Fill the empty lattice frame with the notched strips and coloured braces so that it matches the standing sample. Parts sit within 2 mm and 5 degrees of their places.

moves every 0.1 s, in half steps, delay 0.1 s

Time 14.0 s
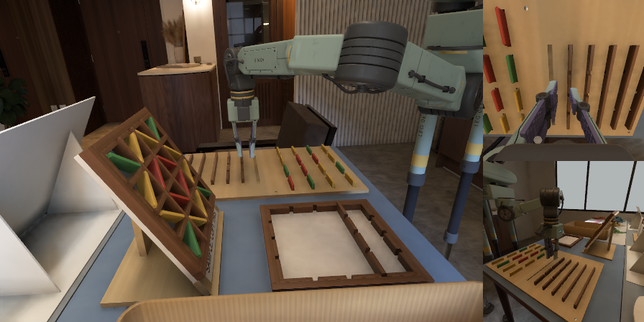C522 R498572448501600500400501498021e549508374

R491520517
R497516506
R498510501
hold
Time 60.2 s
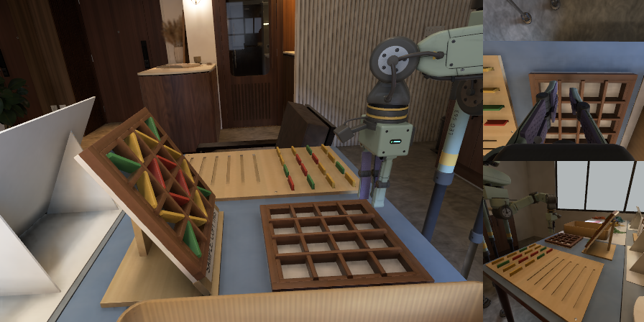C522 R560570371499600500502500400021e642502335

hold
hold
hold
hold
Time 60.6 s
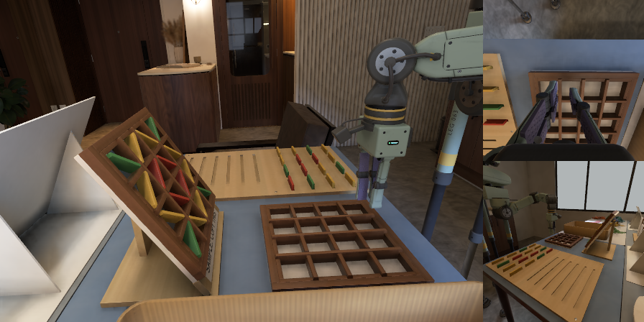C522 R558570371499600500502500400021e641502335

R495500515500512500500
R489500529500524500500
R487502538500532500500
R485502539500536500500
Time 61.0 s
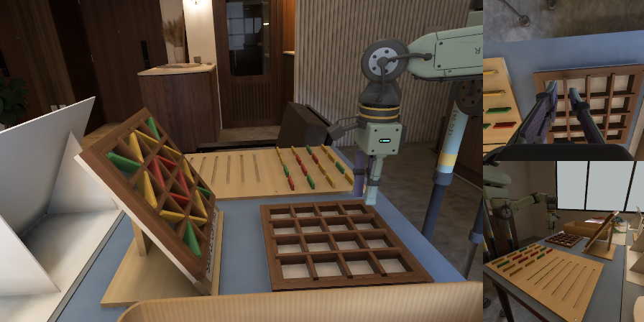C522 R557570375499600500490500400021e639503335

R485500539500536500500
R484500540500536500500
R484500540500538500500
R485500539500536500500
